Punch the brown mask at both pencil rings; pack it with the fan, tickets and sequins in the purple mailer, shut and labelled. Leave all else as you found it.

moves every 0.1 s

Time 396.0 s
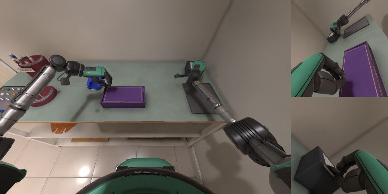C552 R595609400555567549517433572000t515545622i523559624m507557625r490543557l478541552e584583274 L448597348524597509410526466000t515457624i524449625m506450625r490459560l478460554e392572259 E500546

Rm499493497
R499498499r500500499
R500493500499501500500e504497501
R500486500498501500500e506495502
R500483501498500501500
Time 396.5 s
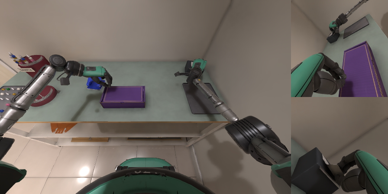C552 R595605400555568548517435574000t515546622i523559624m506555625r490543556l478542551e585581275 L448597347524597509410526466000t515457624i524449625m506450625r490459560l478460554e392572258 E500546

R501482501498500501500t500502499i500499500m500496499
R502483502497500501500m500497499
R501483502
R501484502498500500500t499503499
R501484502498500500500m500498499
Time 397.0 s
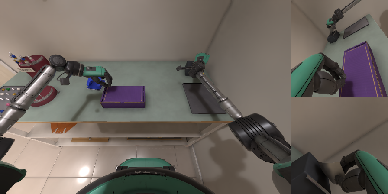C552 R595597401554571545518438576000t515545622i523559624m506555625r490543556l478542551e587579276 L448597347524597509410526466000t515457624i524449625m506450625r490459560l478460554e392572259 E500546

R501483502498501501500t499504499
R500481501498500501500
R492472492496497501500m500497499
R484465482494494501500i500498500
R469473476495487501500t499504498m500496498
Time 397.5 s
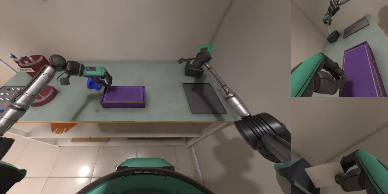C552 R592585398551575543516443581000t515545622i523559624m507555626r490543556l478542551e590577276 L448597347524597509410526466000t515457624i524449625m506450625r490459560l478460554e392572258 E500546

R457488474498481501500t499506498i500497499e520503479
R450497474500478502500t499507497i499496499m499495498e520504477
R449500475501476502500t499508497
R449502476501476502500i499496499m499494498
R449502476501476501500t500509497
